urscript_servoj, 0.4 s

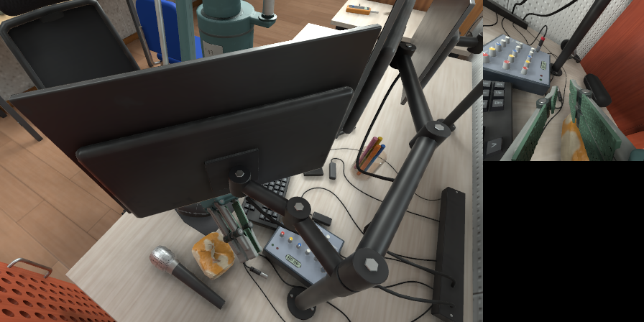R joints -29 63 156 57 38 82, 905 660 808, 44 83 -33, 82 -21 54, 28. Torso joints 189. Camera 1073 734 1424, -52 -31 -80, -51 86 0
servoj([-0.5016, 1.0935, 2.7266, 0.9987, 0.6680, 1.4300])
rq_move(211)
set_torso([0.189])

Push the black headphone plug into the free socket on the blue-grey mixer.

servoj([-0.5263, 1.1031, 2.6615, 0.8240, 0.6996, 1.5707])
rq_move(219)
